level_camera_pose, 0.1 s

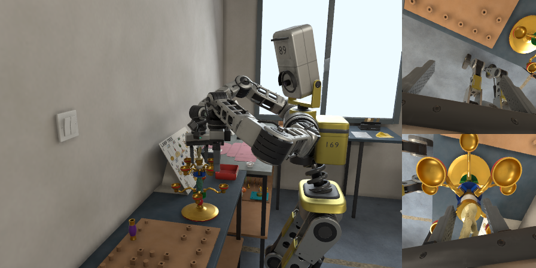R -14 424 1259, 0 100 0, -99 0 -15, 47. L 51 341 992, 0 100 0, 8 0 100, 110. Base. Camera 674, 0 24 97, 100 1 0
R496606565500600500401500485047 L513585498500600500508500600110 B500500500

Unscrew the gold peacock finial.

R496606565500600500405500531047
